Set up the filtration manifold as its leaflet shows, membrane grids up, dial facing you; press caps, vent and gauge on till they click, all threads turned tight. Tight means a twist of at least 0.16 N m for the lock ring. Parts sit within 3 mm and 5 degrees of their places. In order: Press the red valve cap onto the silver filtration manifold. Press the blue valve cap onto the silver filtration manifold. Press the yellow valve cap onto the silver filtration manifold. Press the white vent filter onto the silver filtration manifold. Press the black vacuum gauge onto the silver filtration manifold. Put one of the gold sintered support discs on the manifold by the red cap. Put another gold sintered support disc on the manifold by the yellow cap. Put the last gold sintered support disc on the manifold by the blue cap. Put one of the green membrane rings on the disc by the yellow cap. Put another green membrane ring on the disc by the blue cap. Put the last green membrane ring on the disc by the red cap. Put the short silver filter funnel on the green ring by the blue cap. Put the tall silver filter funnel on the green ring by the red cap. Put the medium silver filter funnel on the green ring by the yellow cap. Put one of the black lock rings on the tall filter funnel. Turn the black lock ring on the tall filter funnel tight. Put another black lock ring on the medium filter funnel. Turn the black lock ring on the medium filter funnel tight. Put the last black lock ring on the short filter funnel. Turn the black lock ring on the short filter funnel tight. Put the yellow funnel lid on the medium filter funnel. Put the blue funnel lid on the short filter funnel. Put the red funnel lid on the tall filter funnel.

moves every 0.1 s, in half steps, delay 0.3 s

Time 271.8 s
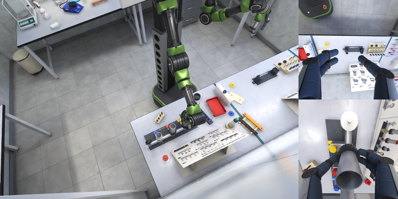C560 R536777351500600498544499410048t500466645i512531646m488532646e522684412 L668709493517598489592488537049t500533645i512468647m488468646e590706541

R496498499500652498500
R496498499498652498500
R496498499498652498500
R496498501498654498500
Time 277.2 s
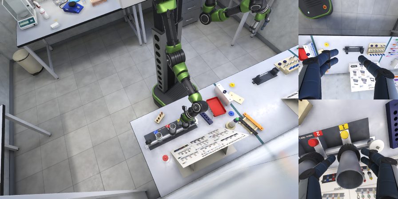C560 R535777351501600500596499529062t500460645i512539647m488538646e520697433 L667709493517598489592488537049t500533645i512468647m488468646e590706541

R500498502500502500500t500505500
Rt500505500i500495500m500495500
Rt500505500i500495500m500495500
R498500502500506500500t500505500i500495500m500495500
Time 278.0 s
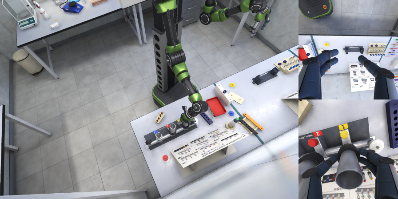C560 R535777351501600500596499527050t500466646i512533647m488533647e520697432 L667709493517598489592488537049t500533645i512468647m488468646e590706541

R500498502500634500500t500514497i500489498m500489498
R500498500500642502500
R498498500502646502500
R498498500502646500500
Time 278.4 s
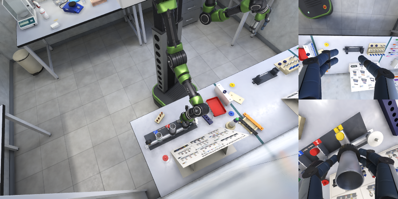C560 R535777351502600500600498492048t500467645i512532647m488532646e522693426 L667709493517598489592488537049t500533645i512468647m488468646e590706541

R498498500502648500500
R498498500500648500500
R498498500500648500500
R498498500500648500500
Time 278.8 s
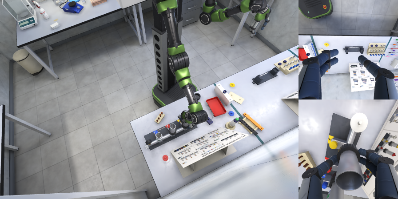C560 R535777351501600498567498426048t500467645i512532647m488532646e523685413 L667709493517598489592488537049t500533645i512468647m488468646e590706541

R496498499500648498500
R496498499500648498500
R496498499498648498500
R496498499498648498500
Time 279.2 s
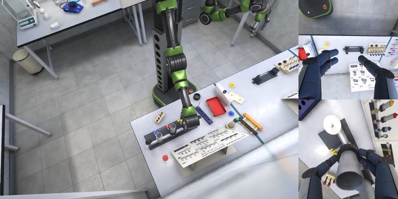C560 R535777351499600498496498400048t500467645i512532647m488531646e518683410 L668709493517598489592488537049t500533645i512468647m488468646e590706541

R496498499498648498500
R496498499498644498500
R498498500498620498500
R496498499498592498500
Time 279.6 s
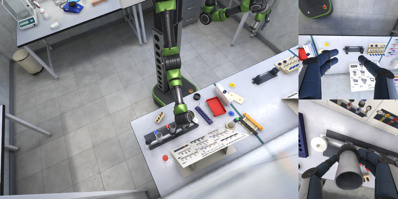C560 R535777351498600500427498432048t500466645i512531647m488531646e512691419 L668709493517598489592488537049t500533645i512468647m488468646e590706541

R496498499498570500500
R496498499498560500500
R496498499498556502500
R496498499498554502500
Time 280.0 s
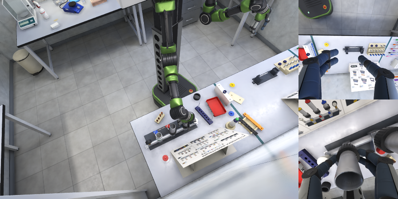C560 R535777351498600501400498493048t500466645i512531647m488531646e509698431 L668709493517598489592488537049t500533645i512468647m488468646e590706541

R496498499498552502500
R496498499498550500500
R496496499498542500500
R496496499498532500500
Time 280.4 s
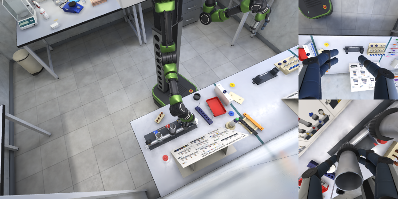C560 R535777351499600502403498523048t500466645i512531647m488531646e509700437 L668709493517598489592488537049t500533645i512468647m488468646e590706541

R496496499498526502500
R496498501498522502500
R500498502500498500500
hold
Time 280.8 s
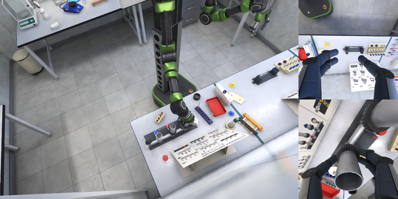C560 R535777351499600502411498545048t500466645i512531647m488531646e509701441 L667709493517598489592488537049t500533645i512468647m488468646e590706541

hold
hold
hold
R498498502500514500500t500518496i500490498m500489498
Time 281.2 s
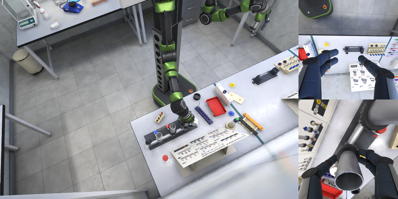C560 R535777351499600502412498547048t500466645i512531647m488531646e509701441 L667709493517598489592488537049t500533645i512468647m488468646e590706541

R498498502500528500500t500521494i500487497m500486497
R498498502500536500500t500522494i500486497
R499498504498536500500m500485497
R499498504498528500500
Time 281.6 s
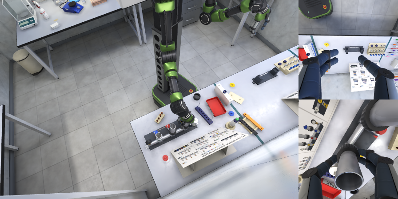C560 R535777350499600502412498547048t500466645i512531647m488531646e509701441 L667709493517598489592488537049t500533645i512468647m488468646e590706541

hold
hold
Ri500488497m500483496
hold
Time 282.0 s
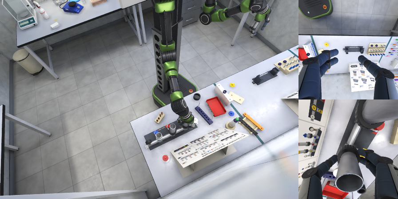C560 R535777350500600502420499560047t500467645i512530647m488533647e509702443 L667709493517598489592488537049t500533645i512468647m488468646e590706541

hold
R501498504500500500500
hold
hold
hold
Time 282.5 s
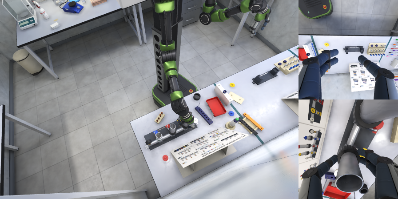C560 R535777350500600502422499563046t500467645i512530647m488533647e509702444 L667709493517598489592488537049t500533645i512468647m488468646e590706541

R501498504500500500500
hold
hold
hold
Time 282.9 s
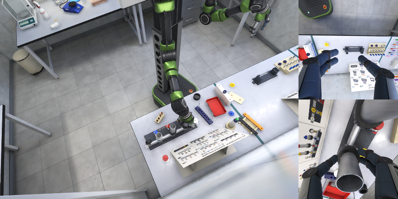C560 R535777350500600502421499562046t500468645i512530647m488533647e509702443 L667709493517598489592488537049t500533645i512468647m488468646e590706541

R501498506500506500500t500514497i500491498m500487497
R502498509500508498500t500504499i500497499m500496499
R502498511500508498500t500499500i500501500m500501500
Rt500498500i500502500m500502500
R502498509500506500500t500497500i500503500m500503500
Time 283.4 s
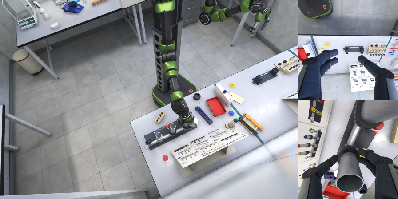C560 R535777350499600502421499562047t500467645i512530647m488533647e509702443 L667709493517598489592488537049t500533645i512468647m488468646e590706541

Rt500497500i500505500m500505500
Rt500493500i500509500m500506500
R500498500500498500500t500493500i500507500
R500498500500474500500t500496501
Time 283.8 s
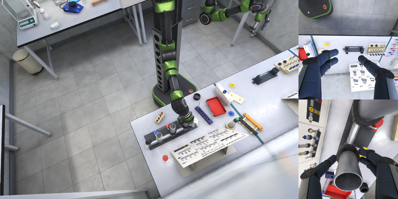C560 R535777351500600502423499564053t500464645i512533647m488535647e509702444 L667709493517598489592488537049t500533645i512468647m488468646e590706541

R498498500500446500500m500501500
R498498502500410500500t500501500
R500500502500382500500t500501500
R502498500500362500500
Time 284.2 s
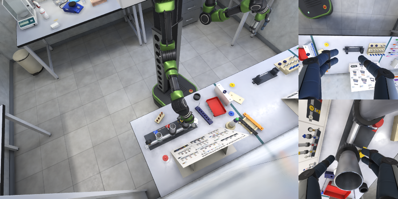C560 R536777351500600502420499560066t500457645i512540647m488540647e509702444 L667709493517598489592488537049t500533645i512468647m488468646e590706541

R502498500500354500500
R502496500500350498500
R502496500502350498500
R502496502502350498500
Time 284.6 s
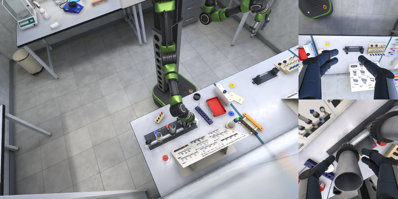C560 R535777351497600501400497504065t500458646i512540647m488540647e509699435 L667709493517598489592488537049t500533645i512468647m488468646e590706541

R502494502502350498500
R501494504502350500500
R501494504502350500500
R503496507502350500500
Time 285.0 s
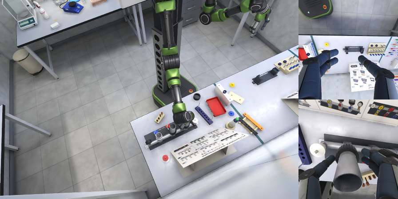C560 R535778350497600499428497431065t500458646i512540647m488540647e512692421 L667709493517598489592488537049t500533645i512468647m488468646e590706541

R501496506502350500500
R501496506502350500500
R501496504502350502500
R499496504502350502500
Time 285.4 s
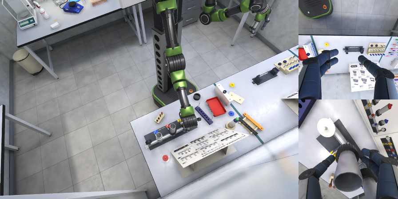C560 R535777350498600497500497400065t500458646i512540647m488540647e518684411 L667709493517598489592488537049t500533645i512468647m488468646e590706541

R499498506500350502500
R499496506500350502500
R499498506500350502500
R497496505499350504500
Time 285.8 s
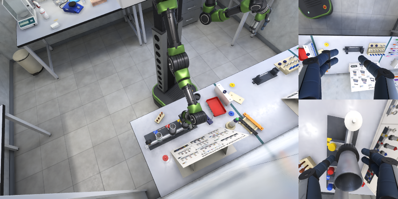C560 R536777350501600497571497430065t500458646i512540647m488540647e523685414 L667709493517598489592488537049t500533645i512468647m488468646e590706541

R497496503499358504500
R495496503499396504500
R495496503500438502500
hold
